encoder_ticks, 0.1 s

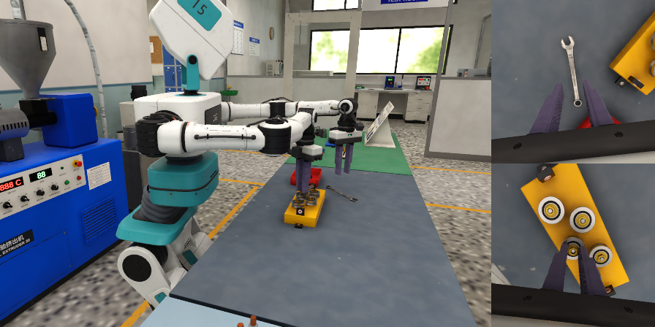R joints 89 -6 -86 71 -92 93 -146, 440 100 81, 0 0 -100, 68 -73 0, 19. L joints 88 32 -80 59 -96 97 -29, 600 276 101, 0 0 -100, -82 -57 0, 34. Torso joints 304. Base. Camera 421 -1019 497, -16 95 -28, 99 17 0
3060,1979,1064,2861,1002,3106,390,19,3054,2413,1137,2717,955,3152,1714,34,304,0,0,2048

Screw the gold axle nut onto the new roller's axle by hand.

3060,1981,1063,2863,1003,3106,350,0,3055,2414,1137,2717,955,3152,1715,34,304,0,0,2048
